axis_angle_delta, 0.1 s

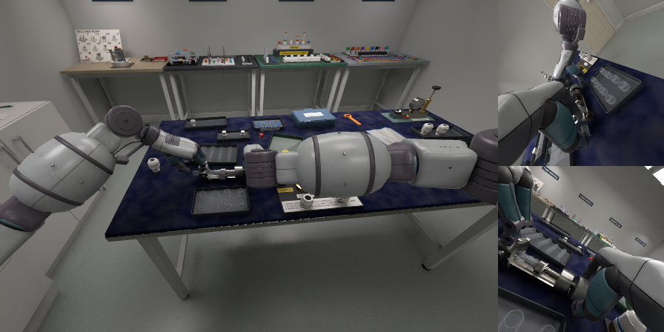R 784 -26 32, 33 -1 -95, 95 -2 33, 28, tips 21 27 153, 21 94 154, 9 56 79. L 770 179 60, 27 -12 -95, -1 99 -13, 17, tips 21 -32 153, 23 -84 155, 9 -55 93. Base. Head -1 40. Camera 252 -3 506, 76 -2 -64, -2 -100 0

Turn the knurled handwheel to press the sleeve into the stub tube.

right position: 0.5 0.1 -0.1; rotation: 0.02 1.00 0.00 13.5; gripper: 1.3; thumb: 0.3 3.2 -0.9; index: 0.5 -3.4 -0.9; middle: 0.0 0.0 0.0
left position: 0.2 0.3 -2.1; rotation: 0.93 0.36 -0.01 2.5; gripper: 1.3; thumb: 0.0 0.1 0.0; index: 0.2 0.7 -0.1; middle: 0.0 0.0 0.0
base: 0.0 0.0 0.0
head: -0.1 0.1
